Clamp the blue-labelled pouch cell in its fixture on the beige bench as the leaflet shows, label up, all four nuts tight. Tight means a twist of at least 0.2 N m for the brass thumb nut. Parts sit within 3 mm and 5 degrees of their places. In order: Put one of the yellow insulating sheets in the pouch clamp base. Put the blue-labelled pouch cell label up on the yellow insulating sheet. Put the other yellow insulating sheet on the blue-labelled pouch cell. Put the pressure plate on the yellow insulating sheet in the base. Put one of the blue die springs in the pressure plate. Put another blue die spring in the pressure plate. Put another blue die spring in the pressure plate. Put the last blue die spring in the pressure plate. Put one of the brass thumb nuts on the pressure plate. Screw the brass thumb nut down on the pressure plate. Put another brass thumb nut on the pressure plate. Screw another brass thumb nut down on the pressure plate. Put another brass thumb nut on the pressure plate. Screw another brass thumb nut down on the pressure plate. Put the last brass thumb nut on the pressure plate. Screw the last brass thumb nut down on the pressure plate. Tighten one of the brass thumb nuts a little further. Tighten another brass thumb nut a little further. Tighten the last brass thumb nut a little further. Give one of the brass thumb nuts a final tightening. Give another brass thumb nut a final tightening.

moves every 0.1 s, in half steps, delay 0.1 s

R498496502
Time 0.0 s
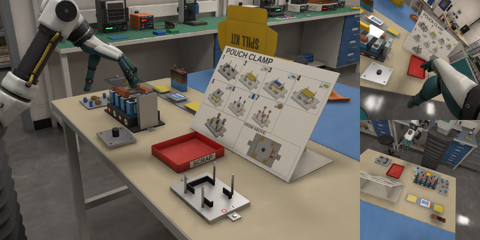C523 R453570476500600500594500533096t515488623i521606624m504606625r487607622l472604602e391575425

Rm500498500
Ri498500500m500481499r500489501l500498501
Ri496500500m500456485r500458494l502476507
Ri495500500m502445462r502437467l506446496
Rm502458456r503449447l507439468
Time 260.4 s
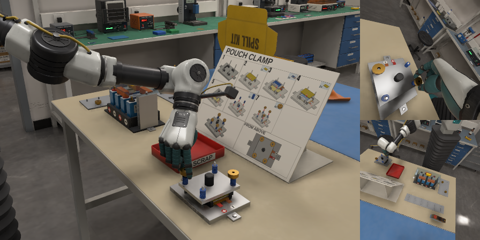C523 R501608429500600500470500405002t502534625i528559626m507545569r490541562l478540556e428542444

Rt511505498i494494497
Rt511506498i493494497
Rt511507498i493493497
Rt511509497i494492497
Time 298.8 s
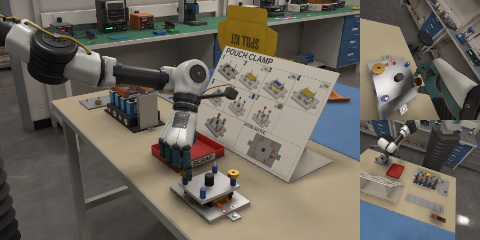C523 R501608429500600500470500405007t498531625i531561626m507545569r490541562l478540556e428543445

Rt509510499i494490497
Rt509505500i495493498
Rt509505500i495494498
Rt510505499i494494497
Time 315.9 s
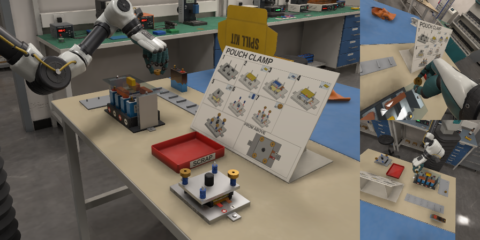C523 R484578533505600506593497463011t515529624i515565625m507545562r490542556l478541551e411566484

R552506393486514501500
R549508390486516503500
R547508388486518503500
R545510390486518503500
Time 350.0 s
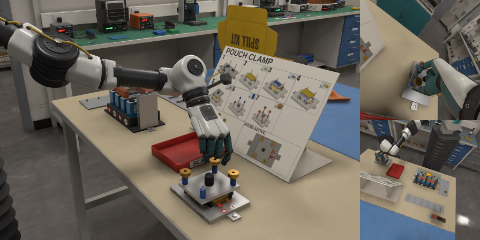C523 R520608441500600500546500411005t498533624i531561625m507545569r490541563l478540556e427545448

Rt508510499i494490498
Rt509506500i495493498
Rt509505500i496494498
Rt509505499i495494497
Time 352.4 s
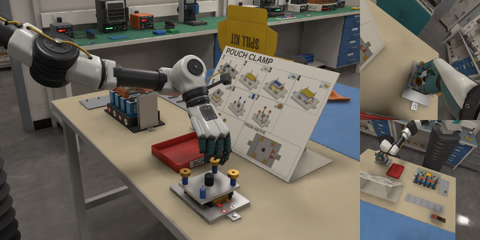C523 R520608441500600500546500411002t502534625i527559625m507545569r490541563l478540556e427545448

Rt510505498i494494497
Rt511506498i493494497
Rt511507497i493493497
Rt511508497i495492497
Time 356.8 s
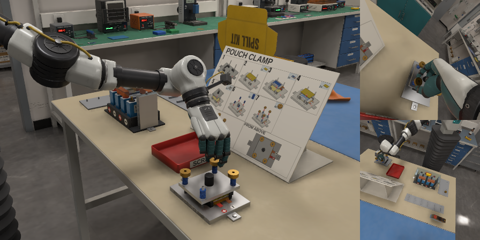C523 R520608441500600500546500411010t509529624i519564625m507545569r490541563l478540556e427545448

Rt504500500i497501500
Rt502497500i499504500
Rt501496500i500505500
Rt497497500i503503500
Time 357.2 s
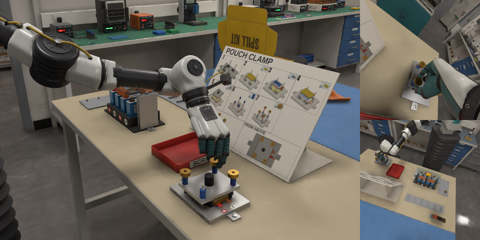C523 R519608441500600500546500411014t514527624i515567625m507545569r490541563l478540556e427546448

Rt491500500i509500500
Rt485505500i513495500
Rt486508500i513492500
Rt493508500i507492500
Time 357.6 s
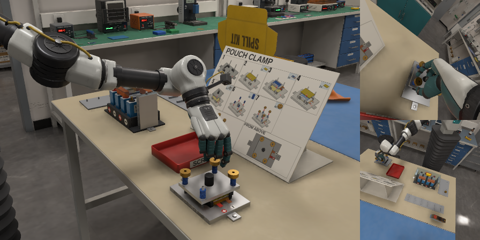C523 R520608441500600500546500411011t500529624i529565626m507545569r490541563l478540556e427545448

Rt501509500i499491499
Rt507510499i494490498
Rt508510499i494490497
Rt509506500i496494498
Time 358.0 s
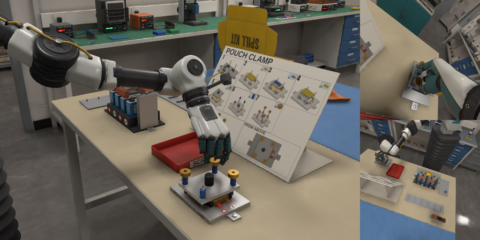C523 R520608441500600500546500411001t500535624i528558625m507545569r490541563l478540556e427545448

Rt509505499i496494497
Rt510505499i495495498
Rt511505498i494494497
Rt511506498i493494497
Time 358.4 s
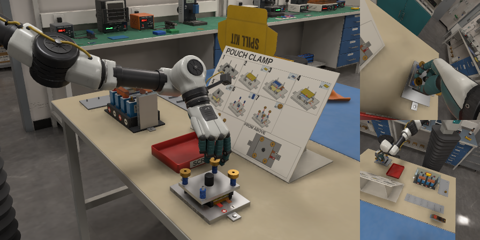C523 R520608441500600500546500411005t504533624i525561626m507545569r490541563l478540556e427546448

Rt511507498i493493497
Rt511508497i494492497
Rt510509497i496491497
hold
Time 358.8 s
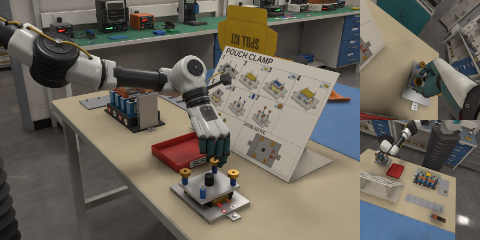C523 R520608441500600500546500411010t512529624i516564625m507545569r490541563l478540556e427546448

Rt502498500i499502500
Rt501496500i500505500
Rt498496500i501505500
Rt493498500i506502500
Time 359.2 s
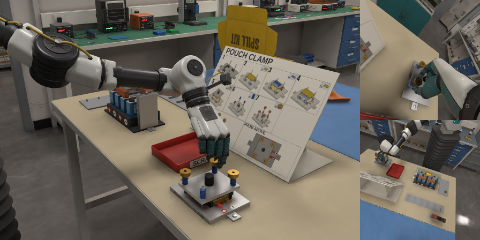C523 R520608441500600500546500411016t514526624i516568625m507545569r490541563l478540556e427545448

Rt487503500i512497500
Rt486507500i514493500
Rt490509500i509492500
Rt498509499i502492499
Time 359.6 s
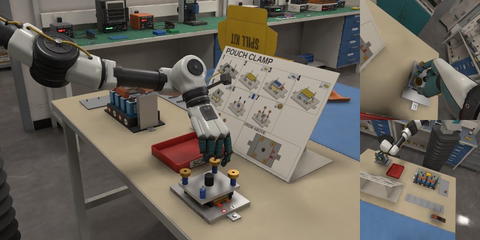C523 R520608441500600500546500411009t499530624i530563626m507545569r490541563l478540556e427545448

Rt505510499i496490498
Rt508510499i494490498
Rt509506500i495493498
Rt509505500i496494498
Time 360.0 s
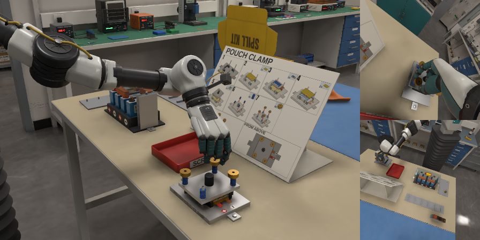C523 R520608441500600500546500411001t501535624i528559626m507545569r490541563l478540556e427545448

Rt509505499i495494497
Rt510505498i495494497
Rt511505498i494494497
Rt512506498i494494497
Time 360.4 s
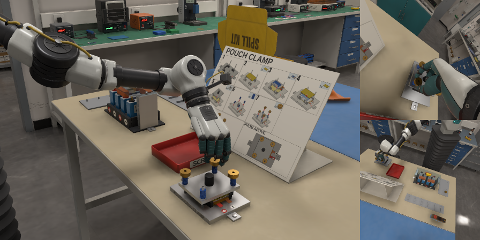C523 R520608441500600500546500411006t504532624i524562625m507545569r490541563l478540556e427545448

Rt512508498i494493497
Rt511509498i495492498
hold
Rt503499500i498501500
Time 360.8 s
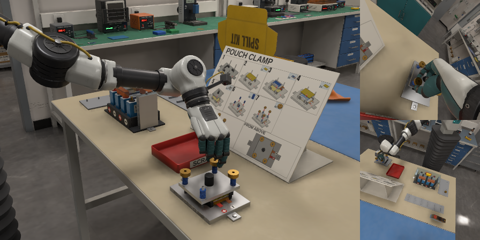C523 R519608441500600500546500411010t513529625i516565626m507545569r490541563l478540556e427546448

Rt501496499i499504499
Rt500495499i500504499
Rt496497500i504503500
Rt490501500i510499500
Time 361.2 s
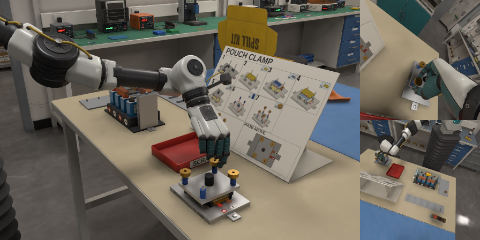C523 R520608441500600500546500411017t513525624i517569625m507545569r490541563l478540556e427545448

Rt485506500i513495500
Rt487508500i512492500
Rt494509500i505492500
Rt503510500i498491499
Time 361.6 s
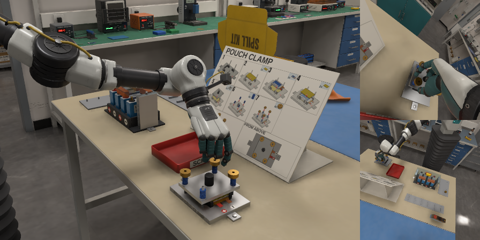C523 R520608441500600500546500411007t498532624i531562625m507545569r490541563l478540556e427545448

Rt508511499i494490498
Rt510506500
Ri496494498
Rt509505499i495494497
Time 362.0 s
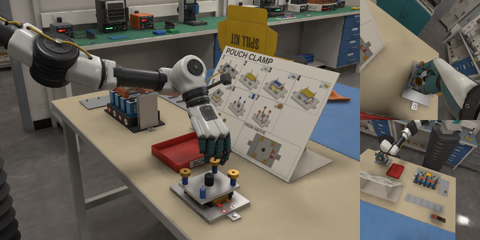C523 R519608441500600500546500411002t502535624i528559626m507545569r490541563l478540556e427546448

Rt509505498i494494497
Rt510505498i494494497
Rt511506498i494494497
Rt511507498i494493497
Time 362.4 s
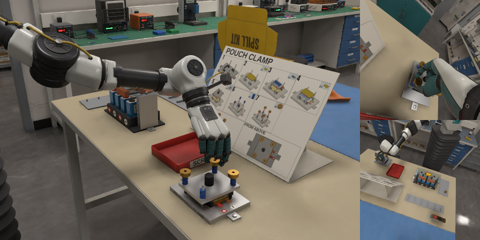C523 R520608441500600500546500411007t505531624i522562625m507545569r490541563l478540556e427546448

R494494500t511508498i495492498
Rt510510497i496491497
Rt505500500i497500500
Rt502497500i498503500
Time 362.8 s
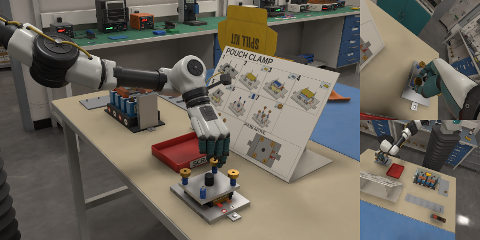C523 R519608441500600500546500411011t514529624i515565626m507545569r490541563l478540556e427546448

Rt501496500i500505500
Rt498497500i502503500
Rt492500500i508501500
Rt487504500i513496500
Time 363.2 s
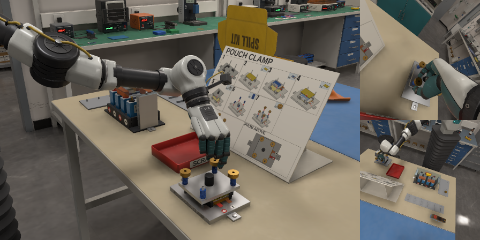C523 R520608441500600500546500411017t511525624i518569626m507545569r490541563l478540556e427546448

Rt486507500i514493500
Rt491508499i508492499
Rt500509499i501491499
Rt507510499i495490498
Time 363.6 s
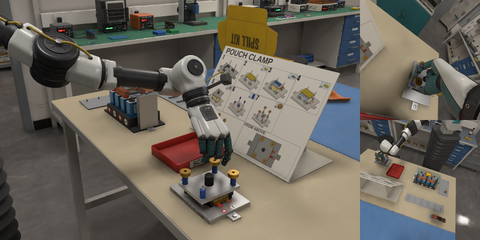C523 R520608441500600500546500411004t498533624i531560625m507545569r490541563l478540556e427546448

Rt509510499i494490497
Rt509506500i495494498
hold
Rt509505499i495495498
Rt510505498i494495497
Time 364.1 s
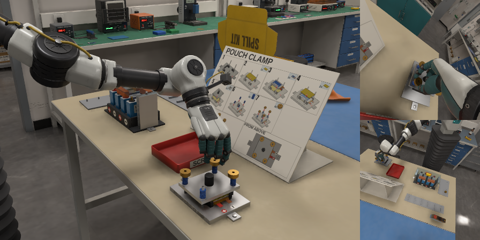C523 R520608441500600500546500411002t502534624i527559625m507545569r490541563l478540556e427546448

Rt511506498i493495497
Rt512507498i494494497
Rt511508498i494493498
Rt511509497
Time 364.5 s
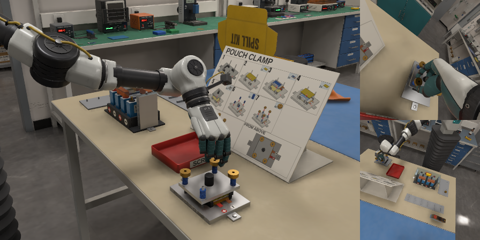C523 R520608441500600500546500411009t508530624i520563625m507545569r490541563l478540556e427546448

Ri497491497
Rt503499500i498501500
Rt501496500i499504500
Rt499496500i501505500
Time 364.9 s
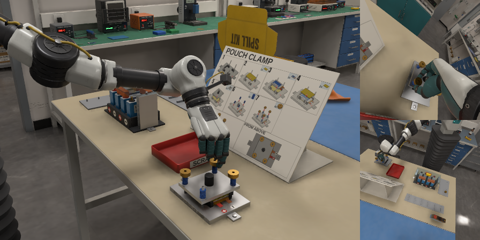C523 R519608441500600500546500411012t514528624i515565626m507545569r490541563l478540556e427546448

Rt494498500i505502500
Rt488502500i511498500
Rt486506500i514494500
Rt489508500i511492500
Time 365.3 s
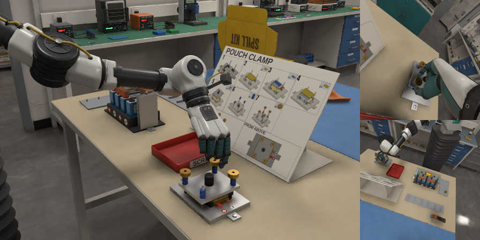C523 R520608441500600500546500411015t506526624i523567626m507545569r490541563l478540556e427546448

Rt497509499i504492499
Rt504510499i497491498
R494496500t508510499i494490497
Rt509506500i495493498
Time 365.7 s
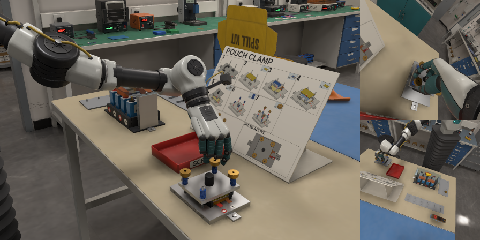C523 R520608441500600500546500411001t500535624i529558625m507545569r490541563l478540556e427546448

hold
Rt509505499i495495498
Rt510505499i494495498
Rt511505498i494495497
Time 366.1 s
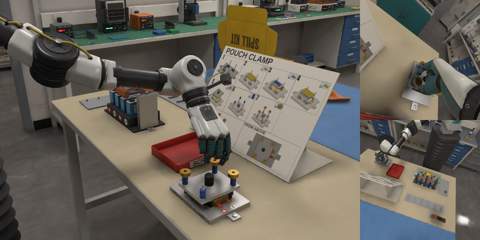C523 R520608441500600500546500411004t503533624i526560626m507545569r490541563l478540556e427546449

Rt512506498i494494497
Rt511508498i494493497
Rt511509498i495492498
Rt509510497i496491497
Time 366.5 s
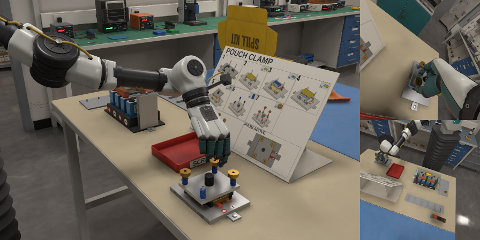C523 R520608441500600500546500411010t511529625i518564625m507545569r490541563l478540556e427546448

Rt504499500i497501500
Rt501496500i498503500
Rt500496500i500505500
Rt497497500i503503500
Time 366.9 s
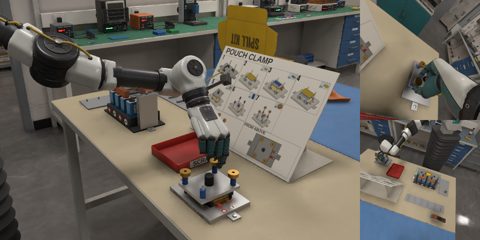C523 R520608441500600500546500411015t514526625i515567626m507545569r490541563l478540556e427546449

Rt491500500i509500500
Rt486505500i513495500
Rt486508500i513493500
Rt493509499i507492499
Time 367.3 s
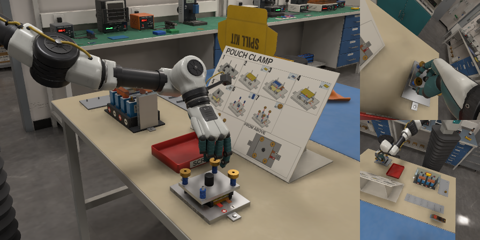C523 R520608441500600500546500411011t500528625i529565626m507545569r490541563l478540556e427546449

Rt502510499i500491499
Rt508510499i495490498
Rt508509499i494491498
Rt509505500i495494498
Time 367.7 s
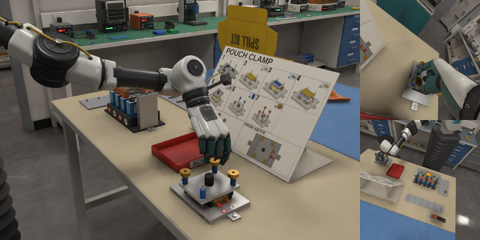C523 R520608441500600500546500411001t501535624i529558625m507545569r490541563l478540556e427546449

Rt509505499
Rt510505499i495494497
Rt511505498i494495497
Rt511506498i493495497
Rt512507498i494494497
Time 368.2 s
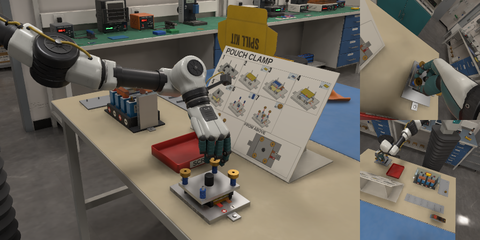C523 R520608441500600500546500411006t504532624i524561625m507545569r490541563l478540556e427546449

Rt511508498i494493498
Rt510509498
Rt509510497i497491497
Rt504498500i498502500
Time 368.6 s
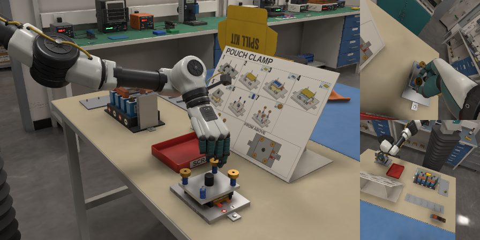C523 R520608441500600500546500411010t511529624i517564626m507545569r490541563l478540556e427546448

Rt503495500i499505500
Rt500496500i501505500
Rt493498500i506502500
Rt488503500i512497500
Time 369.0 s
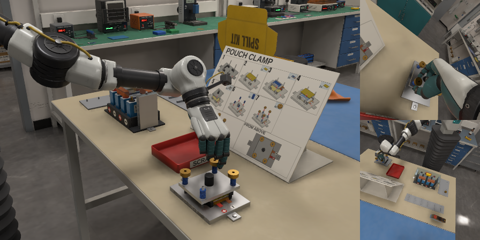C523 R520608441500600500546500411017t514525624i516569626m507545569r490541563l478540556e427546448

Rt486507500i514493500
Rt490508499i509492499
Rt498509500i502492499
Rt505510499i496490498
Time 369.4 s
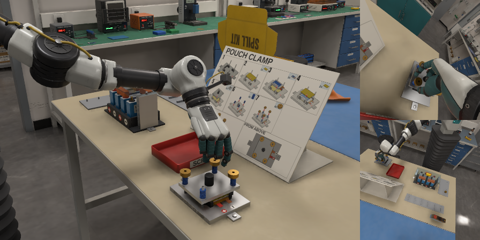C523 R520608441500600500546500411006t498532624i531562625m507545569r490541563l478540556e427546449

Rt508510499i494490498
Rt509506500i495493499
Rt509505500i496494498
Rt510505499i496495497
